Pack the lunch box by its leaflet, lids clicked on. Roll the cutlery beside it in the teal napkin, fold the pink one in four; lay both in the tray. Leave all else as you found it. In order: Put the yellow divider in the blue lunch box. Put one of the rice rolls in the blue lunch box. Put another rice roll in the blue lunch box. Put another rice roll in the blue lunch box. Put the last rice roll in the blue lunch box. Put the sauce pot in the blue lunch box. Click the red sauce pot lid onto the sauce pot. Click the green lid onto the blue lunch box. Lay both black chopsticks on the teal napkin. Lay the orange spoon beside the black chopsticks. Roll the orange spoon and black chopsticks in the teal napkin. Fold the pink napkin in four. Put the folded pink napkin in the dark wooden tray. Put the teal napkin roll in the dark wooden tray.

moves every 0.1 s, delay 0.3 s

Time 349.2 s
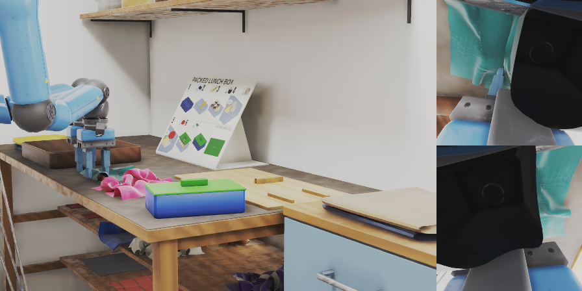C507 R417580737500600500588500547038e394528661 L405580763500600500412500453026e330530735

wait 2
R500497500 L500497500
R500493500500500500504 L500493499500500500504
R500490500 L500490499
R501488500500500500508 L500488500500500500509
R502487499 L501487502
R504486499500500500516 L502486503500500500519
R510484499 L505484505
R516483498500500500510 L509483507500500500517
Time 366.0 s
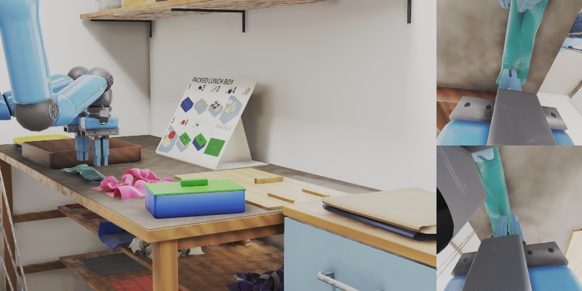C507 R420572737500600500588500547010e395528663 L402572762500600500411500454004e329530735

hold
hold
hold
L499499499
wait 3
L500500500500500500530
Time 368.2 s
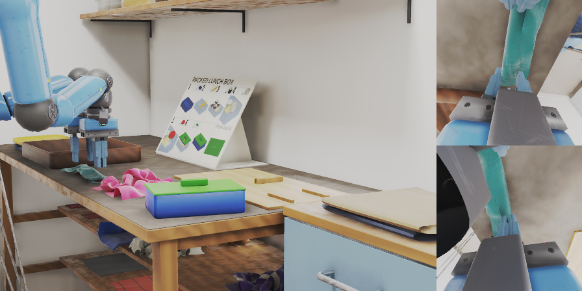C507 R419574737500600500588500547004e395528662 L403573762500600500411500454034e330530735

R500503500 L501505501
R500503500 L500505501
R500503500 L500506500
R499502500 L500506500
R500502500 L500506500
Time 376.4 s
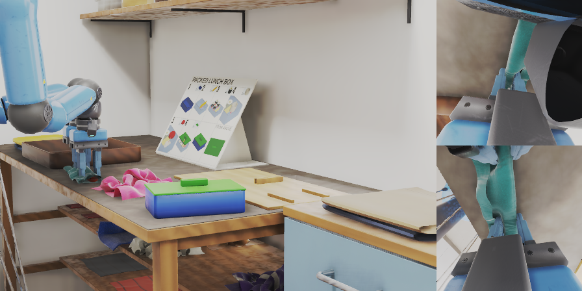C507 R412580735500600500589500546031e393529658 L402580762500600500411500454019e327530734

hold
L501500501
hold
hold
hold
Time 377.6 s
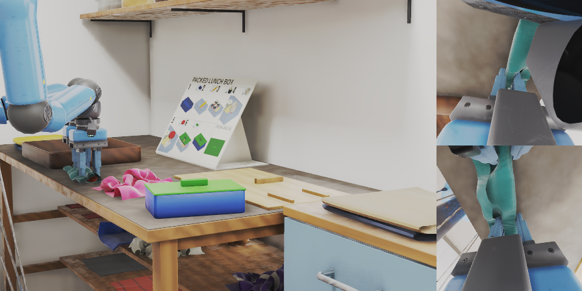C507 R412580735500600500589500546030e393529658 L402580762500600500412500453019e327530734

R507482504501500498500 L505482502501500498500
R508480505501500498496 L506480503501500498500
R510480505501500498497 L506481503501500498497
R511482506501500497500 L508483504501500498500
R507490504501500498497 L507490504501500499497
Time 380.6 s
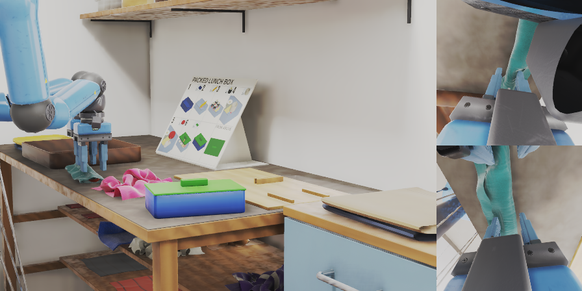C507 R415576737500600500588500547044e394528660 L405575764500600500411500454032e331530735

R499507499 L498507499
R498506499500500500513 L497506499500500500513
R497504498 L497505498
R496503498500500499507 L497504498500500500510
R496503498 L496503498
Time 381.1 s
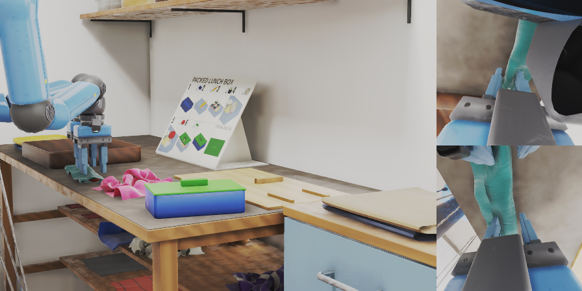C507 R415578737500600500588500547055e394528660 L404578763500600500411500454036e330530735

R496503498500500500508 L495503498500500500509
R495502497 L495502497
R495500497500500500510 L495500497500500500510
R495499497 L495499497
R495500497500500500510 L495500497500500500510
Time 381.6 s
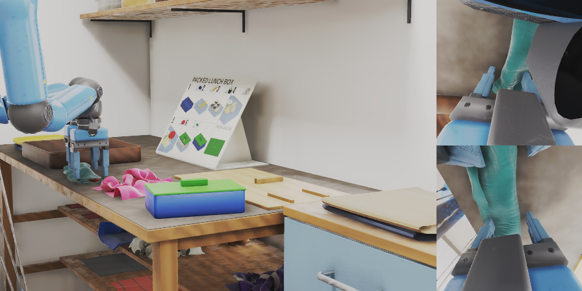C507 R412580735500600500588500547072e393529658 L402580762500600500411500454062e327530734

R495500497 L495500497
R495500498 L495500498
R497500499 L497500499
R499500499 L499500499
hold
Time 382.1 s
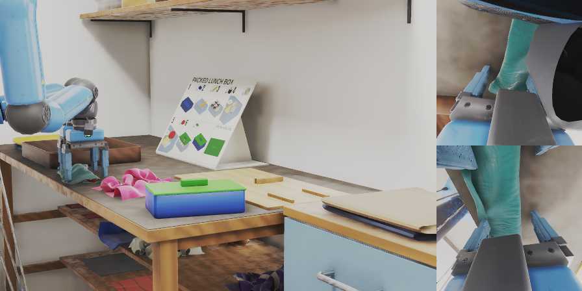C507 R410580734500600500588500547092e392529656 L399580761500600500411500454082e325530733

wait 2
L500500500500500500508
R497500499 L498500499
R494500497 L496500498500500500511
R493499496 L494499497
R493499496 L492499496
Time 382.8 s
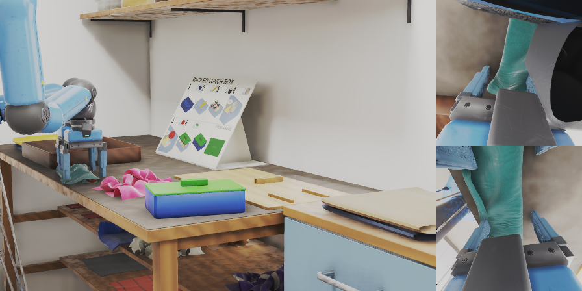C507 R409580734500600500588500547092e392529656 L399580760500600500411500454082e324529733

R495498497 L493498496
R497495498 L496495498
R499493500 L499492500
R502492501500500500490 L502491501500500500488
R505493503 L506492503
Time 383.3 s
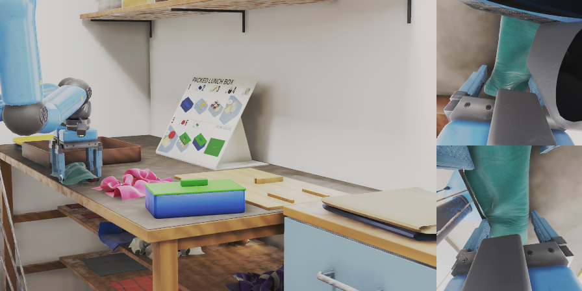C507 R406580732500600500588500547092e391529654 L395580759500600500411500454093e321529732

R508496504500500500476 L508495504500500500473
R509500505 L510499505
R508502505 L509501505
R505501503 L506500503
L502500501
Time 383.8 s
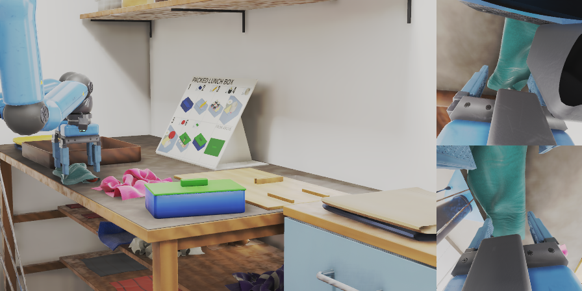C507 R408576733500600500588500547069e392529655 L397576760500600500411500454081e323529732

hold
hold
hold
hold
hold
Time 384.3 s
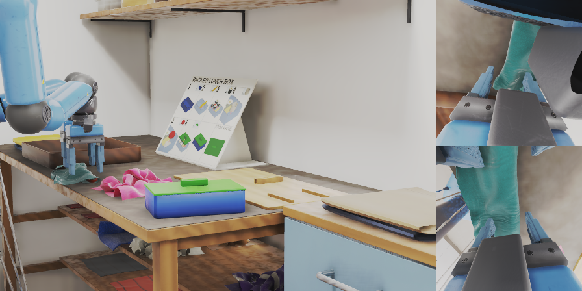C507 R410577734500600500588500547068e392529657 L400576761500600500411500454066e326530734

R500503500500505500497 L500503500500505500495
R500506500500510500496 L500507500500509500500
R500507500500510500500 L501508500500510500500
R500506500500509500500 L501507501500509500500
R500505500 L501506501500505500495
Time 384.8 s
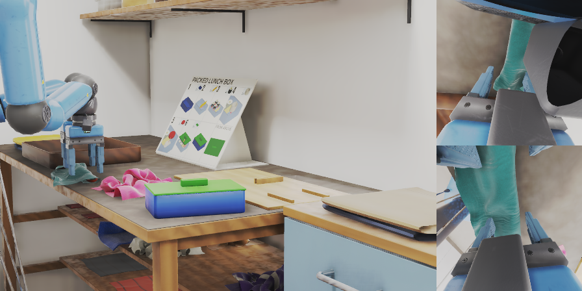C507 R410578734500600500591499542068e392529657 L400577761500600500409500458066e326530734

R500504500 L500505500
hold
hold
R500500499500500500495 L500500500500500500495
hold
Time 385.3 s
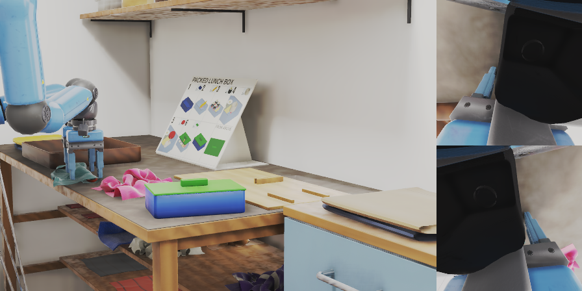C507 R410581734500600500595500533064e392529657 L400581761500600500405500468057e326530734

R500500500
R500500500500500500497
R500500500500500500495 L501500500500500500495
R500500500500500500495
R500500500500500500495 L500500500500500500497
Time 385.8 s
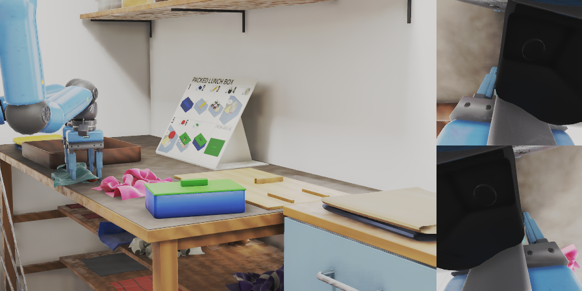C507 R410581734500600500595500533056e392529656 L400581761500600500405500468052e326530733

R500500500500500500495
L500500501500500500495
R500500500500500500497 L501500501
L501500500500500500497
hold
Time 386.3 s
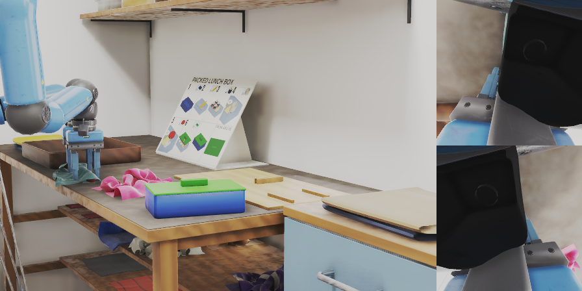C507 R410581734500600500595500533046e392529656 L400581761500600500405500468039e326530734

hold
R500500500500500500495 L500500500500500499495
hold
hold
hold
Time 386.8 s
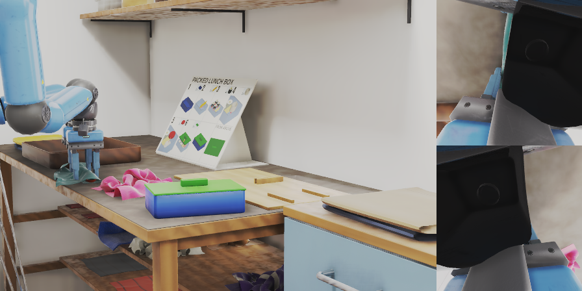C507 R410581734500600500595500533039e392529656 L401581762500600500405500468031e326530734

R500501500500500500495 L501500500500500500495
hold
R501501500500500500497
hold
R500501500
hold
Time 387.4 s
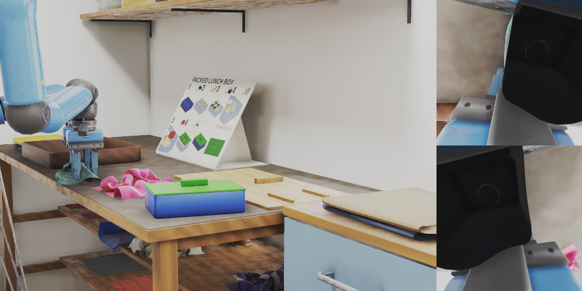C507 R410581734500600500595500533034e392529656 L401581762500600500405500467026e326530734

hold
hold
hold
hold
hold
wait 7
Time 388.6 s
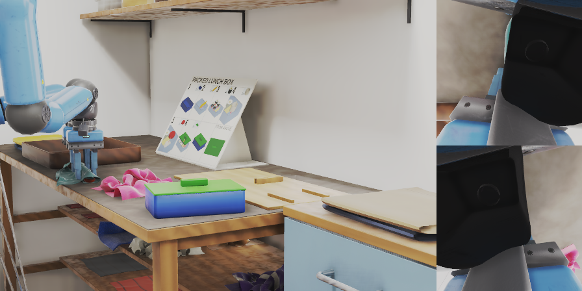C507 R410581734500600500595500533031e392529657 L401581762500600500405500467026e326530734

hold
hold
hold
hold
hold
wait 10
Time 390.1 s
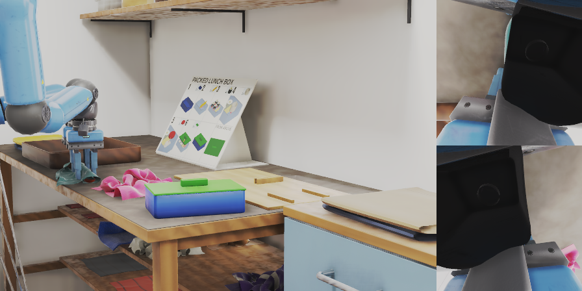C507 R410581734500600500595500533031e392529657 L401581762500600500405500467026e326530734

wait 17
R501501500500500500495 L500501501500500500495
hold
hold
R500501500
L501500500500500500496
hold
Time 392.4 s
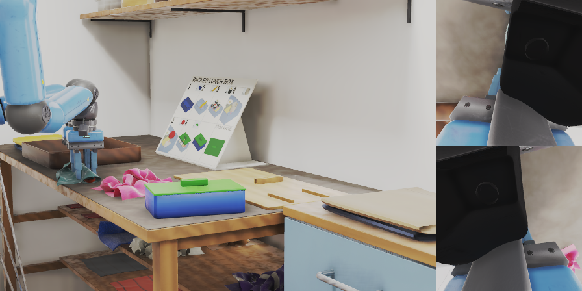C507 R410581734500600500595500533027e392529657 L401581762500600500405500467026e326530734

hold
hold
hold
hold
R500500500 L500500500
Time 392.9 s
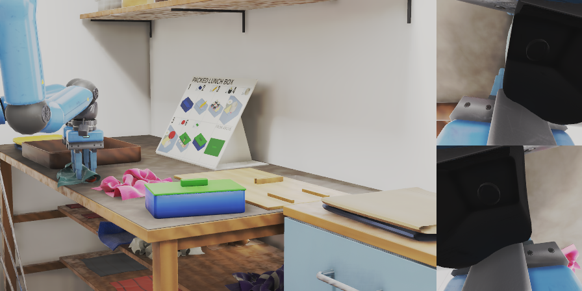C507 R410581734500600500595500533027e392529657 L401581762500600500405500467020e327530734

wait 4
R500501500500500500495 L500501500500500500495
hold
hold
R501501500500501500495
hold
R501501500500500500495 L500501500500500500495
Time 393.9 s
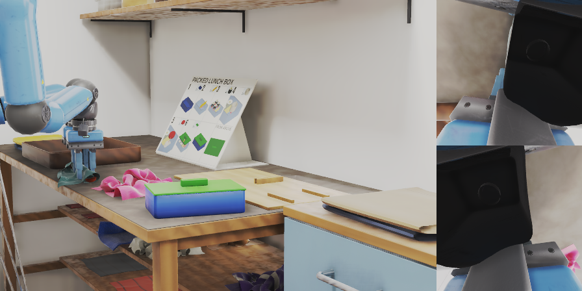C507 R410581734500600500595500533023e392529657 L401581762500600500405500467018e326530734

hold
R500501500500500499495 L501500500500500500496
hold
L501501501500500500496
hold
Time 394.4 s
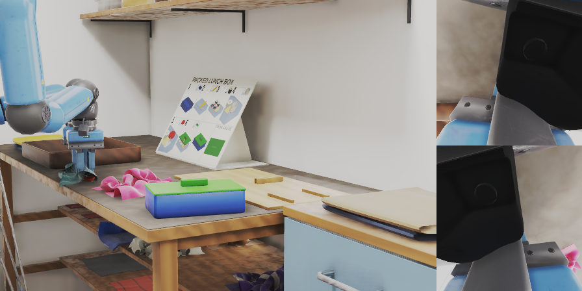C507 R410581734500600500595500532015e392529657 L401581762500600500405500468013e326530734

R500501500499500500495
hold
L500501500500500500497
L500500500500500500505
hold
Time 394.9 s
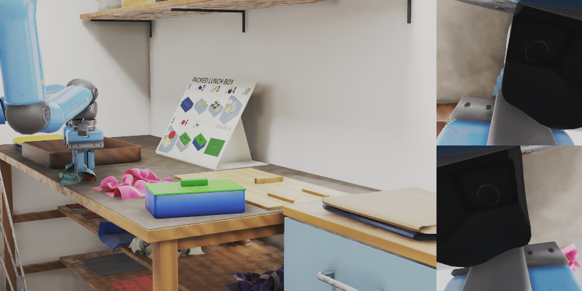C507 R410581734500600500595500532015e392529657 L401581762500600500405500468012e327530734

hold
R500500500
R500499500 L500498500
R500497500 L500496500
R500495500 L501495501
R501493500 L501493501500500500505
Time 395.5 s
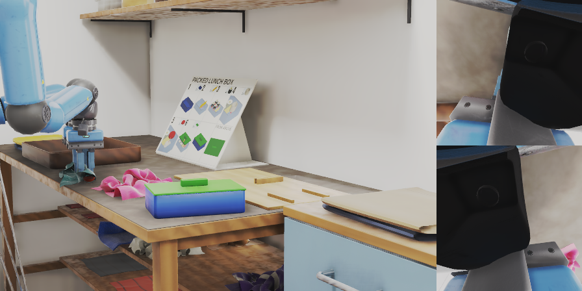C507 R410580734500600500595500532015e392529657 L401580762500600500405500468012e327530734

R502491501500499500500 L501491501
R503488502500498500500 L502489501500499500500
R504487503500498500500 L503487502500498500500
R505486503500498500500 L504487503500498500500
R506486503500498500500 L505487503500498500500
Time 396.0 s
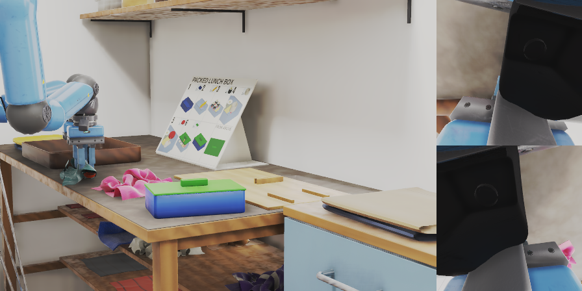C507 R411577735500600500595500533015e392529657 L401577762500600500405500468011e327530734

R508486505500498500500 L507486504
R511486506500498499500 L509486505501498499500
R514486507501497498500 L512486506501497498500
R516487508501497498500 L514486507501497497500
R517487509501497498500 L515487508501498497500
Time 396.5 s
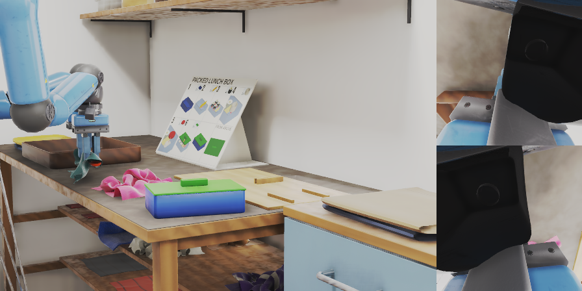C507 R414569737500600500593500536015e394528661 L404569764500600500407500464011e331530736

R518487509501497497500 L516488508501498498500
R518488509501498497500 L516488508501497498500
R518488509501498498500 L516487508501497497500
R519489509501497497500 L517489509501497497500
R520490510501497497500 L519491510502498497500
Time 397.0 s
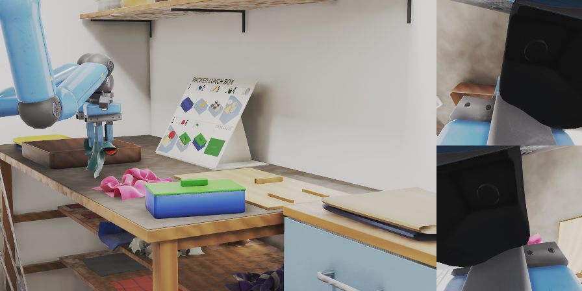C507 R425561742505600502591494541015e397526668 L413561768505600502409505459011e340529739

R524493513502498496500 L522493512502498496500
R527496515502498495500 L526495514502498495500
R529497515502499495500 L528497515503498495505
R529498515503499495500 L528497515503499495500
R528498515503498495500 L528497515503499494500
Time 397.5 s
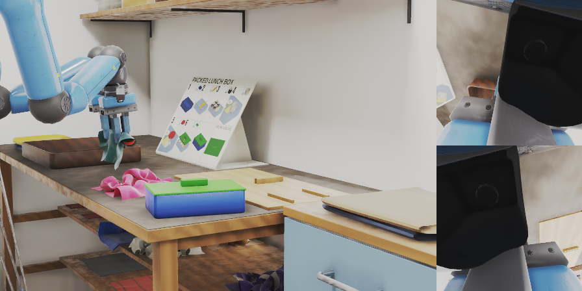C507 R436557748511599505589488544015e401524674 L423557774511599505411512456011e347528742

R527498515503498495500 L526498514503499494500
R521498512502499496500 L521498511502499496500
R515498508501500497500 L514498508501499497500
R507499503501500498500 L507499504
hold
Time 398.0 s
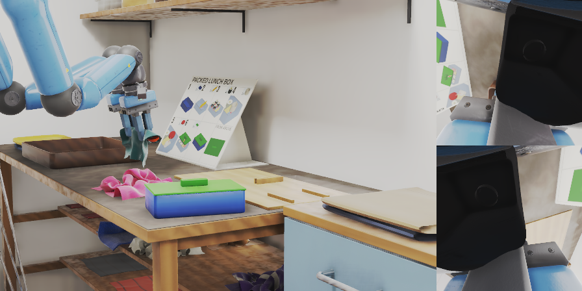C507 R451556756519598510587479545015e406521680 L438556782520598510413522455010e356525746

hold
R499500500
hold
hold
hold
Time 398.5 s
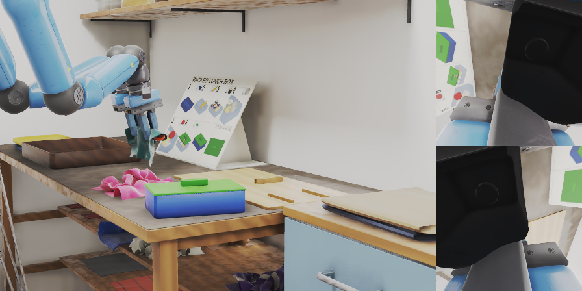C507 R454556757521597511586476545015e408520682 L441556783521597511414524455010e359524747

R507500504500499499500 L507500504501500499500
R515500508501499498500 L515500508501500497500
R523500511502500497500 L523500512501500496500
R528501514502500496500 L529500515502500496500
R530501516502500495500 L531501516503499496500
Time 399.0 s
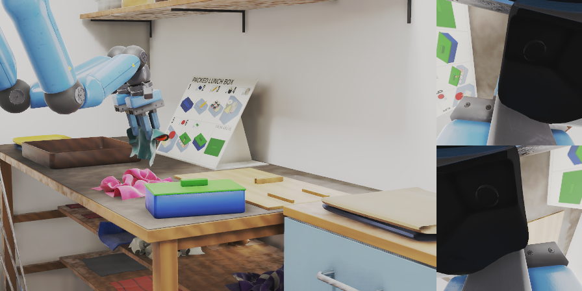C507 R457556759523597511585475545015e409519683 L444556785523597512414526455010e361523748

R531500517503500495500 L530501516503499495500
R530500516503499495500 L530499516502500495500
R529500515502499495500 L530499516502500495500
R529501515502500495500 L530501516503500495500
R528504515502500496500 L528503515503500495500
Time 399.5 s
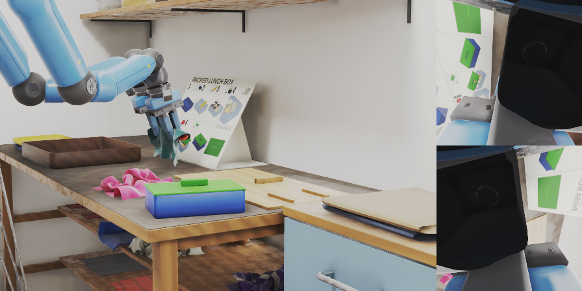C507 R472557767530594515584467544015e414515689 L459557792530594515417533456010e369519752

R518509509 L518508510
R507512503500500501500 L507512504499499500500
R500514500499500502500 L500514500499499502500
R497514498499499502500 L497514498499500502500
R493515496498499504500 L494514496498500503500
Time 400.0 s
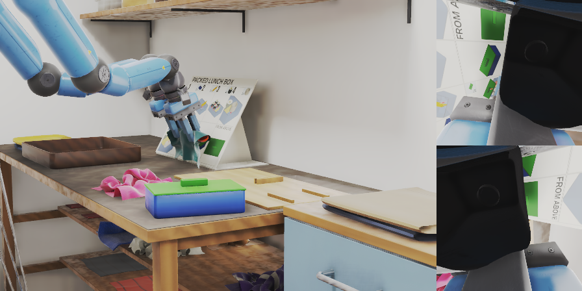C507 R485560774535592517581461543015e421508695 L472560799535592518419540457010e378513756

R491514495497500506500 L491513496497500505500
R491513495497500506500 L491512496497500506500
R490512495497500506500 L490512495497500506500
R489512495497500506500 L489512494497500506500
R489511494497500505500 L490511494497499505500
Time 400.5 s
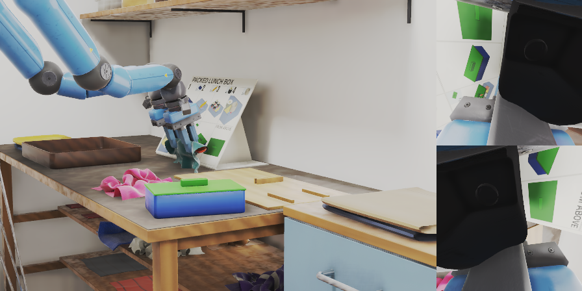C507 R483568772528595514584468544015e423506697 L469568798529595514416532456010e379512757

R490509494497499505500 L490510494497499505500
R489509494497499506500 L490509495497500506500
R489509494497500507500 L490508495497500506500
R490509495497500506500 L490508495497500506500
R491508495497500505500 L491508495497500505500
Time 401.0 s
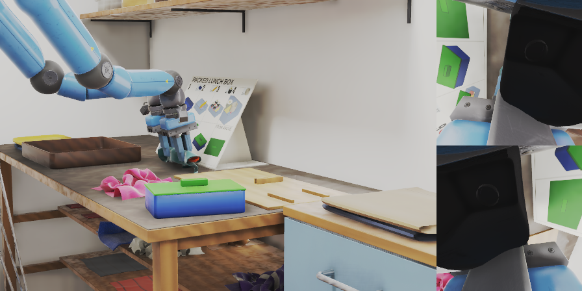C507 R477574769518598509587480546015e423505697 L464574795518598509414520454010e380511757

R491507496498500505500 L492507496498500504500
R492506496498500504500 L492506496498500504500
R494505496498499503500 L494505496498500503500
R495505497499499503500 L495504497499500502500
R496505497499500502500 L497503499499500502500
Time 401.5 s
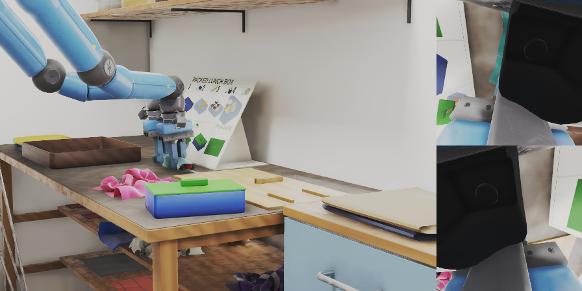C507 R472578767508600504588491546015e424503699 L459579793508600504412509454010e381510758

R497505498 L499503500
hold
hold
R499504499499500501505
R499504499499500501516 L500501500500500501515
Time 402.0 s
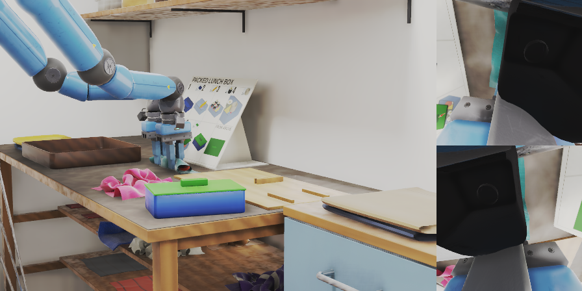C507 R470579766505600503588494546016e425503699 L457580791505600502412506454011e382510758

R499503498
R499502498
hold
hold
hold
hold
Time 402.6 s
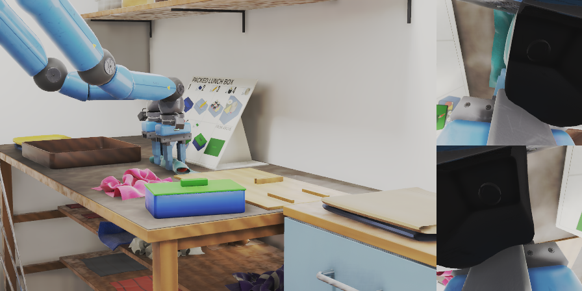C507 R470580765504600502589495546032e425503699 L457580791504600502411505454019e382510758

R500499500
L500499500
hold
hold
R499496500 L499496500
R499492500500500500504 L499492499500500500505
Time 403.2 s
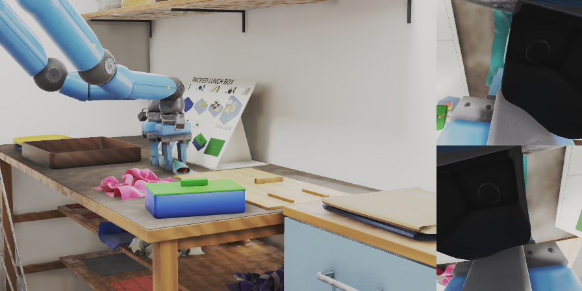C507 R470579766504600502589495546032e425503699 L457580792504600502411505454026e382510758

R499488499 L499489499
R500486499500500500507 L499486499500500500507
R500485499 L500485500
R499485499500500500508 L500485500
R499488500 L499488500
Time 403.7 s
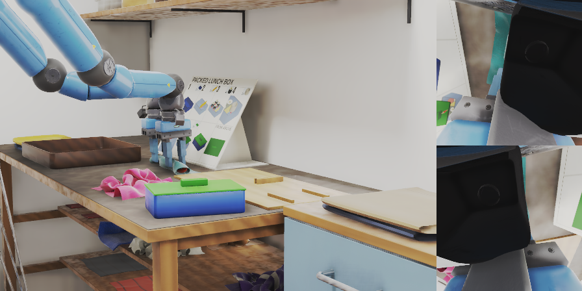C507 R470576766504600502589495546032e424504698 L457577791504600502411505454026e382510758

R499493500 L499492499
R500496500
L500499500
hold
hold
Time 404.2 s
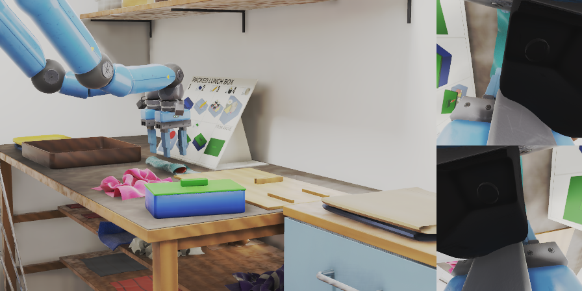C507 R470570765504600502589495546040e424505697 L456570791504600502411505454033e381511757

R500496490 L498496492500499499504
R500492479501501499505 L497491484500498499509
R500488468501502499500 L494487476501498499500
R501485461501503499508 L493484470501497499509
R502485458501503499500 L493485467500497499500
